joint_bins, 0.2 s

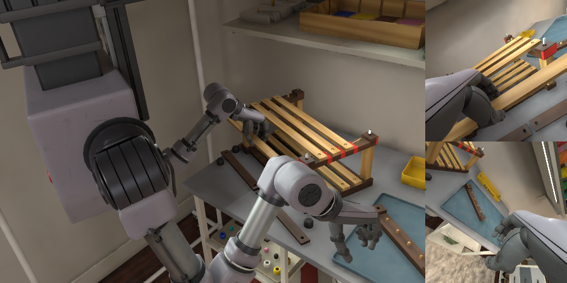R joints 8 6 137 -6 -104 -20, 426 -337 273, 7 -37 -93, 98 18 0, 42, tips 15 18 124, 23 75 126, 5 75 126, -11 40 66, -27 38 59. L joints 11 -2 116 3 -88 2, 515 240 191, 4 -10 -99, -100 2 -4, 24, tips 15 -28 124, 22 -67 126, 5 -67 125, -13 -67 122, -31 -62 109. Torso joints 688. Base. Camera -13 -759 924, 29 79 -54, 91 -41 -11

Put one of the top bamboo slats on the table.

128 128 128 128 128 128 112 128 128 128 128 128 128 128 128 128 128 128 128 128 128 128 112 129 114 130 158 126 25 128 128 128 128 128 128 128 128 128 128 128 128 128 128 128 128 128 128 128
